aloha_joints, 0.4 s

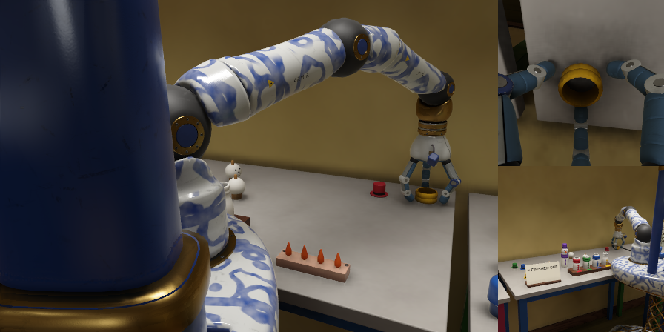R joints 48 70 -2 45 2 64 -94, 481 -489 19, 1 -2 -100, 71 70 -1, 65, tips 0 -40 146, 35 20 147, -35 20 147. Torso joints 473. Base. Camera -419 -149 392, 95 9 -31, 8 -100 -4
[0.841, 1.213, -0.043, 0.778, 0.037, 1.124, -1.646, 0.45, 0.000, -0.040, 0.146, 0.035, 0.020, 0.147, -0.035, 0.020, 0.147, 0.473, 0.000, 0.000, 0.000]

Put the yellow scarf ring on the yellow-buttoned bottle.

[0.841, 1.214, -0.043, 0.779, 0.037, 1.122, -1.646, 0.38, 0.000, -0.036, 0.147, 0.030, 0.018, 0.147, -0.031, 0.017, 0.147, 0.473, 0.000, 0.000, 0.000]
